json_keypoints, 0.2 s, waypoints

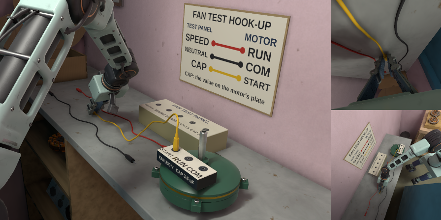R 714 114 23, 47 53 -70, -75 66 0, 11. Base. Camera -208 -305 429, 91 18 -38, 21 -98 5
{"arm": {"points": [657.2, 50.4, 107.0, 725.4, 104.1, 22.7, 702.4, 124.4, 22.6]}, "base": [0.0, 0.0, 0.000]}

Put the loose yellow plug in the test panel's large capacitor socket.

{"arm": {"points": [659.1, 46.5, 125.6, 721.6, 101.8, 38.9, 706.4, 114.8, 38.4]}}
